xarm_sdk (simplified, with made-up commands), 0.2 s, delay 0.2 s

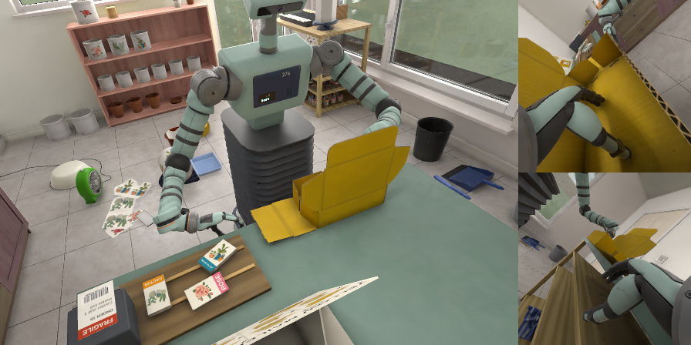R 418 -329 736, 20 55 -81, 28 76 58, 62, tips 13 2 104, 18 77 105, 4 76 105. L 512 38 793, 2 -3 -100, -24 97 -3, 81, tips 13 11 103, 18 -89 104, 3 -90 105. Base. Camera 1093 -465 1467, -75 28 -60, 41 91 -9
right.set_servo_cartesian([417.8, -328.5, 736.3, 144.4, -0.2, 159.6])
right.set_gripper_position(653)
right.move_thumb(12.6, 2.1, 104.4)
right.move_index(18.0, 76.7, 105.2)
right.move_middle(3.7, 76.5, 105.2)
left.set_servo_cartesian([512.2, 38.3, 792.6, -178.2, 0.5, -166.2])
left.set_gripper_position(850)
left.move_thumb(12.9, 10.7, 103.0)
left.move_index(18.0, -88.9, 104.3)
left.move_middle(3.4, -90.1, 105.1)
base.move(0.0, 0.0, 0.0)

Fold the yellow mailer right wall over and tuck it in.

right.set_servo_cartesian([420.7, -288.1, 706.0, 137.8, -0.1, 159.8])
right.set_gripper_position(651)
right.move_thumb(12.6, 2.4, 104.2)
right.move_index(18.0, 76.6, 104.7)
right.move_middle(3.7, 76.8, 105.2)
left.set_servo_cartesian([512.1, 38.2, 783.4, -179.7, 0.1, -166.4])
left.set_gripper_position(761)
left.move_thumb(11.9, 5.1, 104.0)
left.move_index(18.0, -89.1, 104.6)
left.move_middle(4.2, -88.6, 106.6)
